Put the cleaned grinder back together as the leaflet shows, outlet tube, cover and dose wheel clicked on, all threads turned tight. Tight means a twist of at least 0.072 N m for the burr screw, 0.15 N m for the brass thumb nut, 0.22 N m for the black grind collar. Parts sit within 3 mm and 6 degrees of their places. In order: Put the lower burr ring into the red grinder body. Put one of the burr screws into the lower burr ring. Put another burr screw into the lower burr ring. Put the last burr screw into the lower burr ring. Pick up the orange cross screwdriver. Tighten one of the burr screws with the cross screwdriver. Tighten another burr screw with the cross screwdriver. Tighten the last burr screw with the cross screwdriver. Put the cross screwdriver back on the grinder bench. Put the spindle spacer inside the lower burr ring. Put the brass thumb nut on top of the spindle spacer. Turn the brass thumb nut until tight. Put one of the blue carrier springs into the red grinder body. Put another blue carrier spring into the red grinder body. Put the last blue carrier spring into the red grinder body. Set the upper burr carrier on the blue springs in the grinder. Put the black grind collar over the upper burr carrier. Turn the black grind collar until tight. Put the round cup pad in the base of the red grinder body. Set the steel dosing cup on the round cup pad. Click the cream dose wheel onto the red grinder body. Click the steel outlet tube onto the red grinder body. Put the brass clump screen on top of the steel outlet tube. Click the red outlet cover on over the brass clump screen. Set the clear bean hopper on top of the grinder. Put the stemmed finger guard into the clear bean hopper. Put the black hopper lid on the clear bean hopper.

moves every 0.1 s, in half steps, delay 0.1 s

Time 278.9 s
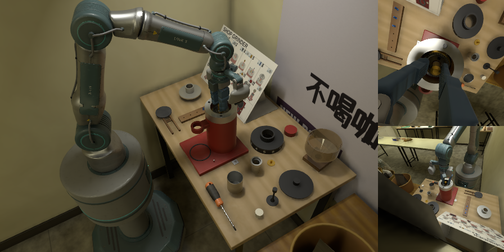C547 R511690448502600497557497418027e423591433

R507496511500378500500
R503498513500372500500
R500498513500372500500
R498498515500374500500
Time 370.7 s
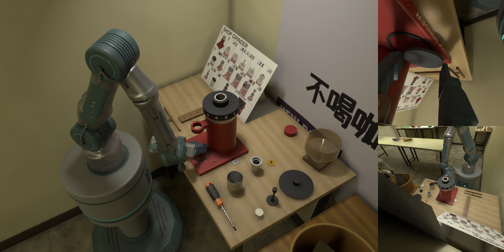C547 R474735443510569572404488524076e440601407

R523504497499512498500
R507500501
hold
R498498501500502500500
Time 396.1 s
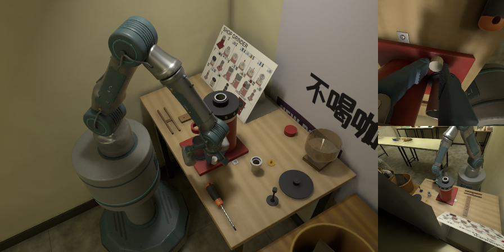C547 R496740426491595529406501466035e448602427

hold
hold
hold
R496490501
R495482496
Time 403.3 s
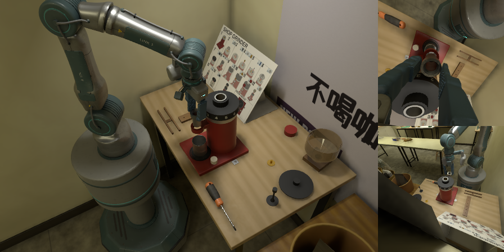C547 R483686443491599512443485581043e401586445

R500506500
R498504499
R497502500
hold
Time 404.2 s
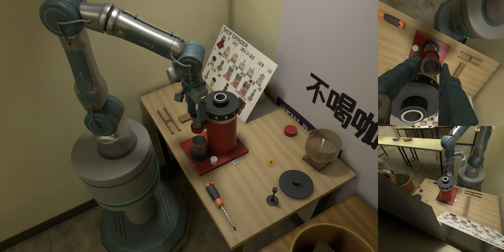C547 R483689443492599512443486581043e403586445

R498538499
R497534500
R497528500
R497520500
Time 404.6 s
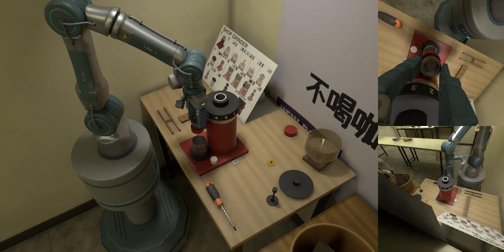C547 R483696443492599512443485581043e406586445

R497516500
R497510500502500501500
R497510501
R497514501
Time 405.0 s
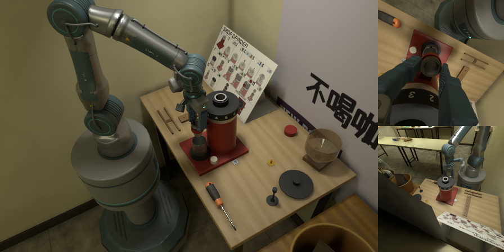C547 R483699443492599512443486581043e407586445

R497516501502500501500
R496514502503500502500
hold
hold
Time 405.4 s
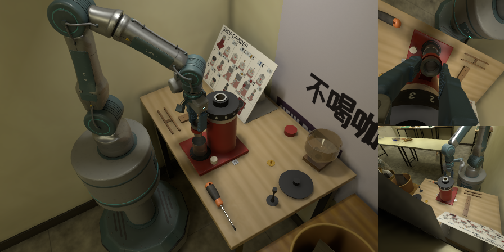C547 R483699442492599512443486581043e408586445

R496508502502500501500
R496500502500500500500
R497496501
R497492501498500499500
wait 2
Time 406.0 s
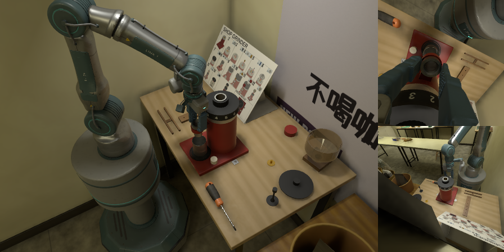C547 R483699442492599512443486581043e407586445

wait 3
R497492501498500499510
R497492501498500499509
hold
hold
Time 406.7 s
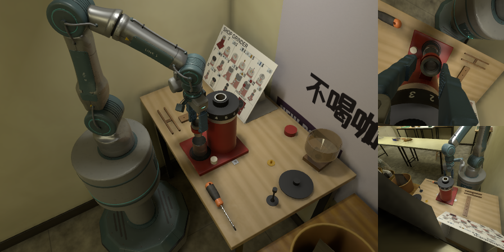C547 R483698442493599511443487581052e406586445

hold
hold
hold
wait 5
R498488503
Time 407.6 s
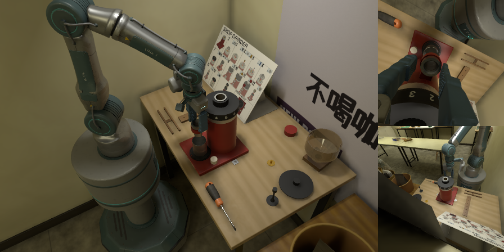C547 R483698442492599511443487581052e407586445

R496478502502502501500
R500470478509512501500
R510474451518526502500
R527486429527544506500
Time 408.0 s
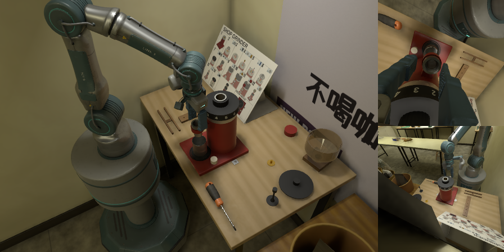C547 R483694438493598517450481585052e406586444

R542500427534556508496
R554514437539562511500
R560522453540566512490
R564530469538568514500
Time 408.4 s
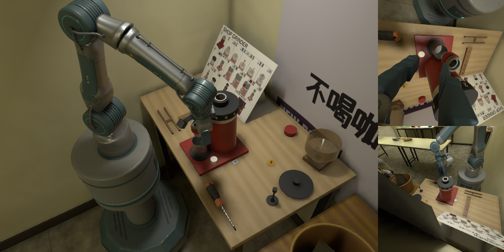C547 R494696426498590544489456589042e422590433

R566534478539570516494
R566536488538572517500
R564536493539572519495
R562534498537572521500
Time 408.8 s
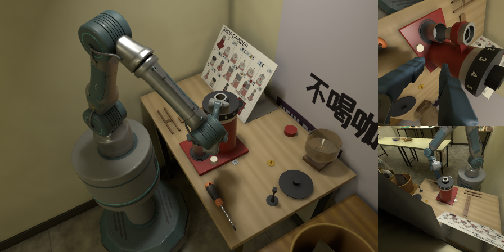C547 R506702423512577562531437572032e433595424

R563536500537572522495
R561536503538572523500
R560538504539572524495
R561536505538572525500
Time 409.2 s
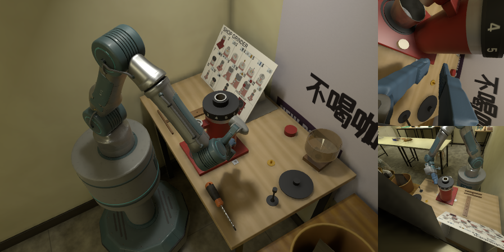C547 R519710422533563570567432529022e441601415

R560536505538572523495
R559536506537570523500
R559540508539570525500
R561540508538568525500
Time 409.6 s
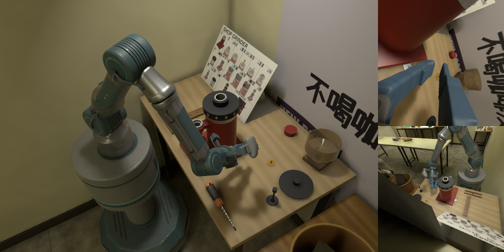C547 R533719423559551563579447469016e450607411

R562542507538568525500
R564542508537566522500
R565544507536566522500
R567544508533562520500
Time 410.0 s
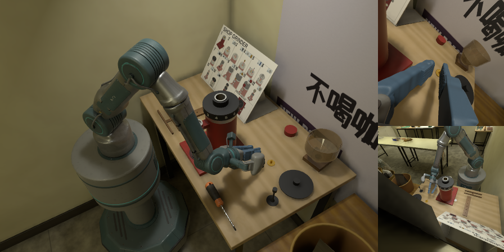C547 R547728423576548545561474425016e458613414

R566540506530554518500
R559532503524542514500
R547522501516530509500
R528510501508518505500
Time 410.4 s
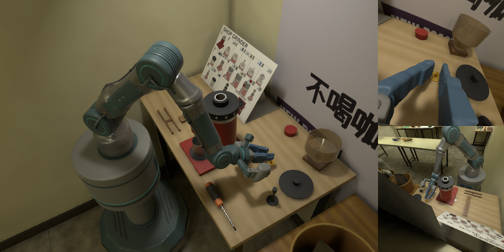C547 R558735423582549530538493408016e465617418

R513502504504508502500
hold
hold
R499496502
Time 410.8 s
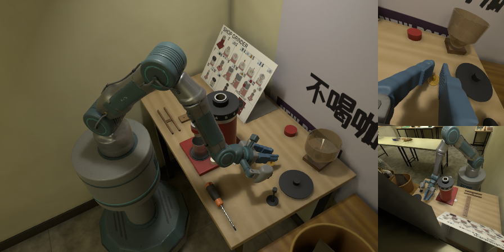C547 R561736423582550527533496406016e468619419

hold
hold
hold
R497496501500502500500
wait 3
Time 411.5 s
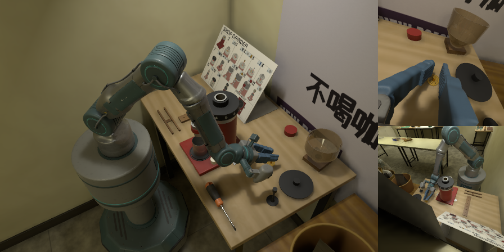C547 R561736423583550526532496405016e468619420

R505508504500500500497
R510518506
R510530506
R503532503500500500497
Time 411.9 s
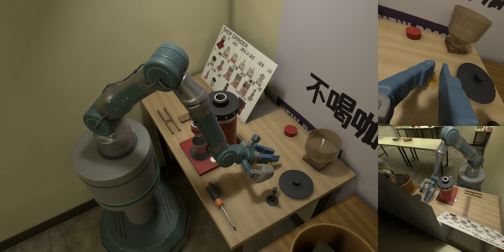C547 R563738424583550527533496406013e469620420

R497524503
R497512503
R497502503
hold
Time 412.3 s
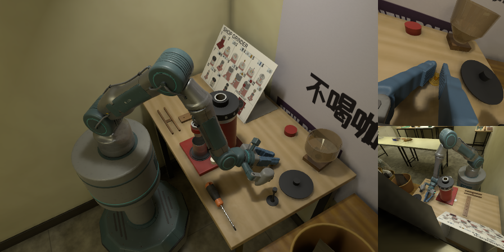C547 R563743424583550526532496405012e472624419

hold
hold
R497500503499500502495
R495498502
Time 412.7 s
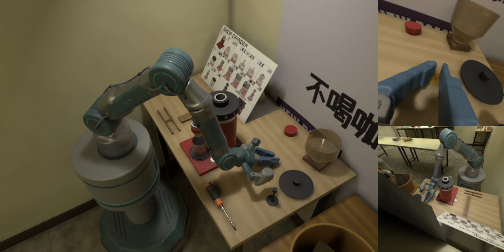C547 R563743424583550526532496405012e472624419

hold
hold
R497498501
R497498501500500500497
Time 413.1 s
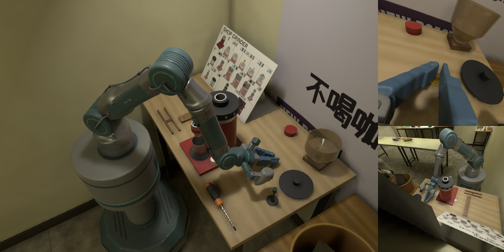C547 R563743424582550526532496405007e472624419

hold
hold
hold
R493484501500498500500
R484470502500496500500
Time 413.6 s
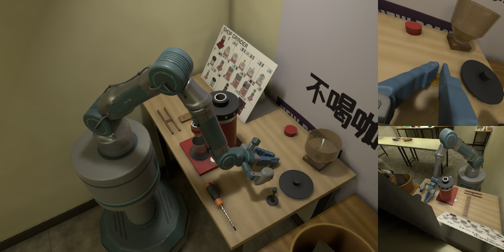C547 R563743424583550526532496405007e472624419

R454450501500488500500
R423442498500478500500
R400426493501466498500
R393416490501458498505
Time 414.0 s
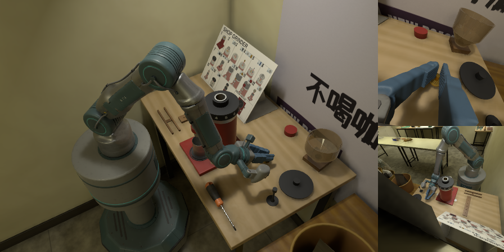C547 R555735424580550532539496408007e465617418

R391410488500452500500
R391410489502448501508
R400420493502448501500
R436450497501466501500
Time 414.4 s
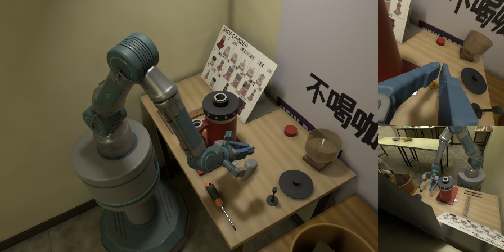C547 R531716421565550558568496427004e445604412

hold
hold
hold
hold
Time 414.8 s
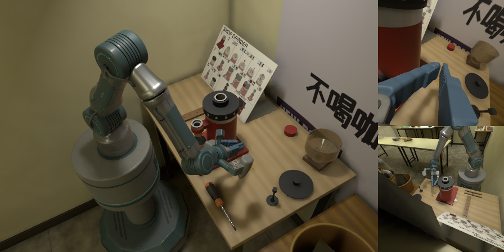C547 R526713421558550564575497434004e443603412

hold
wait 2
R508506504
R519516505500500500507
R536540507
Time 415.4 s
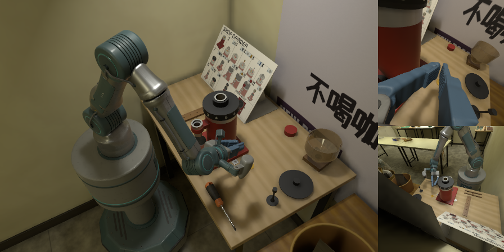C547 R526713421558550564575497434004e444604412

R545562508500500500512
R549578510
R546576509499500498500
R533562507
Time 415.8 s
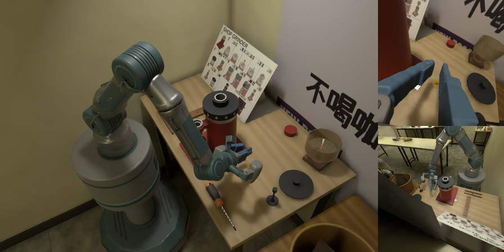C547 R535724423557550565576497435016e455612408

R519544505
R507526502
R503512500
hold
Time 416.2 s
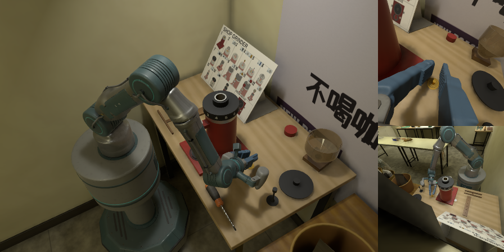C547 R541735424558550565576496435016e463621405

R498498501
hold
hold
hold
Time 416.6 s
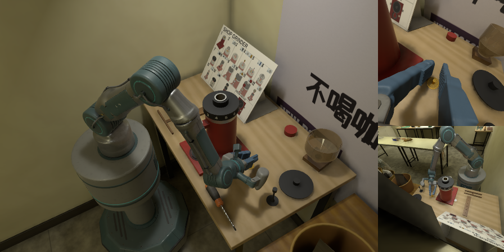C547 R541736424558550564576496435016e463621405

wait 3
R498508501500500500497
R500520500
R498530501
R497532502
R496522501
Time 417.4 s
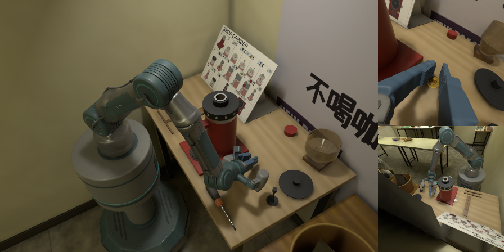C547 R541739424558550564576496435013e465623404

R496512501
hold
hold
hold
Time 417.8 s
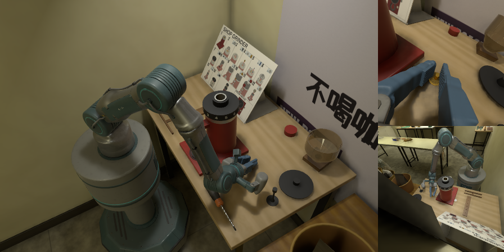C547 R541743424558550564576496435013e466626403

R497498502500500500494
hold
hold
R500498503
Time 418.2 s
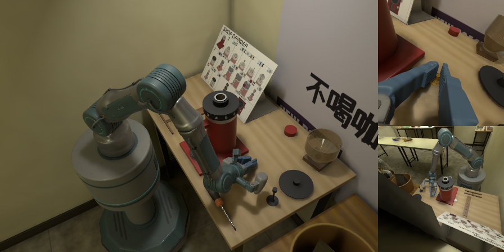C547 R540743424558550564576496435007e466626403

hold
R498498501500500500497
hold
hold
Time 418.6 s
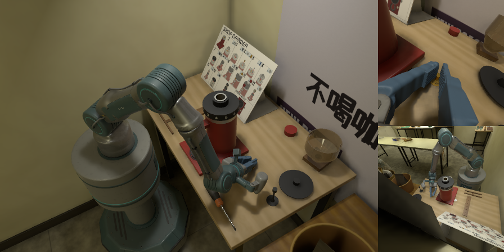C547 R541743424558550564576496435006e466626403

R497486500
R489470496500498500500
R466450486500492500500
R440438476500484500500
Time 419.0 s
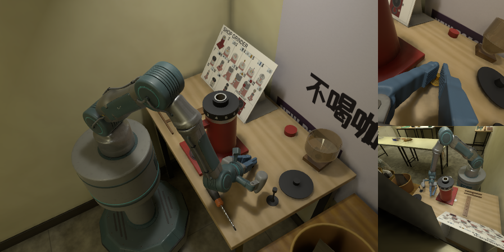C547 R539739423557550565576497435006e465624404

R419418476500474500500
R409406486500466500500
R405396500500460500500
R406396511500456500500
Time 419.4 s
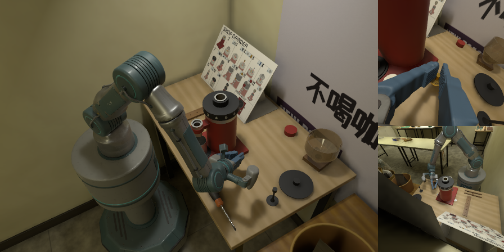C547 R524724419545550574586496450006e453614403

R408396521500452500500
R409398530502452499500
R408400543502452501500
R409406553502454502500
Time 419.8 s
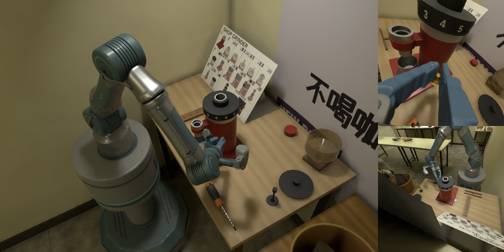C547 R503702424518551584598496482006e439602411

R416422569502460500500
R426442576502466500500
R445470574502476500500
R464490560502484500500
